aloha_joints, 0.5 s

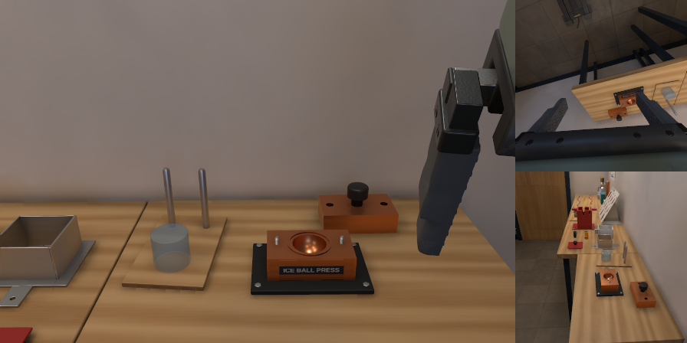R joints -27 -11 7 92 -15 81 -134, 386 170 292, 41 -6 -91, 20 98 3, 110. Torso joints 271. Base. Camera 206 306 409, 91 3 -40, 3 -100 -2
[-0.464, -0.196, 0.123, 1.608, -0.260, 1.408, -2.344, 1.00, 0.271, 0.000, 0.000, 0.000]

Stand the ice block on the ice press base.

[-0.464, -0.194, 0.123, 1.607, -0.259, 1.407, -2.346, 1.00, 0.271, 0.024, 0.000, 0.000]
